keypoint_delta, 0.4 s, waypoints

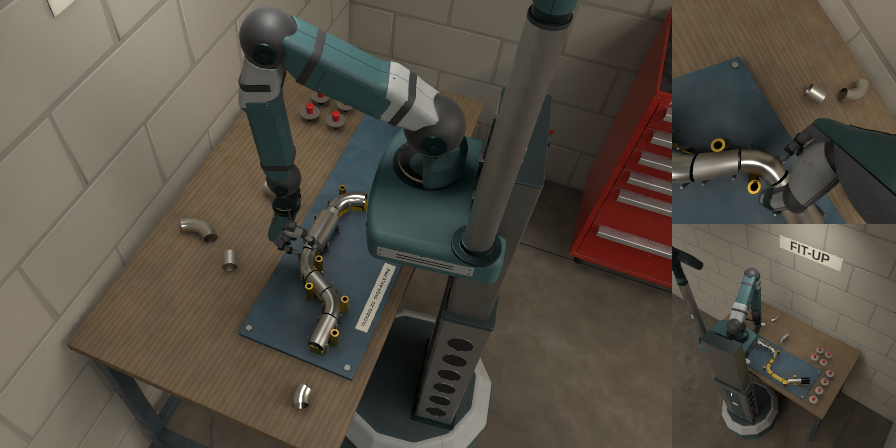R -81 1221 845, 59 80 -9, -79 60 12, 31, tips 16 13 124, 16 73 125, 6 44 64. Base. Camera 2162, 0 80 60, 100 0 0

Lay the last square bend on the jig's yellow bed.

R446471501496504551503498529t499505500i500502500m500500509 B500500500
